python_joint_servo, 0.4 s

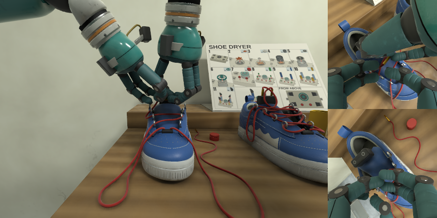R joints 116 49 -70 112 -103 88 39, 511 -20 123, 37 7 -93, -58 -76 -29, 0, tips 0 -6 130, 12 3 130, -12 4 131. L joints 93 61 -52 124 -109 65 -59, 503 14 123, 37 -54 -76, -81 -58 2, 8, tips 0 12 129, 12 -13 130, -12 -12 130. Torso joints 379. Base. Head 0 10. Camera 188 0 159, 98 0 -17, 0 -100 0
right.servo_j([2.029, 0.855, -1.225, 1.960, -1.802, 1.544, 0.678])
right.gripper.move(0.000)
right.move_thumb(0.000, -0.006, 0.130)
right.move_index(0.012, 0.003, 0.130)
right.move_middle(-0.012, 0.004, 0.131)
left.servo_j([1.620, 1.072, -0.912, 2.163, -1.904, 1.127, -1.033])
left.gripper.move(0.008)
left.move_thumb(0.000, 0.012, 0.129)
left.move_index(0.012, -0.013, 0.130)
left.move_middle(-0.012, -0.012, 0.130)
torso.move(0.379)
base.move(0.000, 0.000, 0.000)
head.move(0.000, 0.175)

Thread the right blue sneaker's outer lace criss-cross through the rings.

right.move_thumb(0.000, -0.003, 0.128)
right.move_index(0.012, 0.002, 0.130)
right.move_middle(-0.012, 0.000, 0.129)
left.servo_j([1.628, 1.035, -0.926, 2.132, -1.905, 1.133, -1.034])
left.gripper.move(0.005)
left.move_thumb(0.000, 0.012, 0.130)
left.move_index(0.012, -0.012, 0.131)
left.move_middle(-0.012, -0.012, 0.131)
head.move(0.002, 0.175)
